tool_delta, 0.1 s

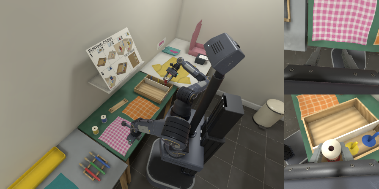R 258 952 1113, -58 68 -44, -61 0 80, 43. L -43 939 476, -18 98 11, 53 0 85, 55. Base. Camera 1065, 2 72 69, 100 -2 0

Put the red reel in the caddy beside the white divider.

R489500511500500500489 L500500500 B500500500
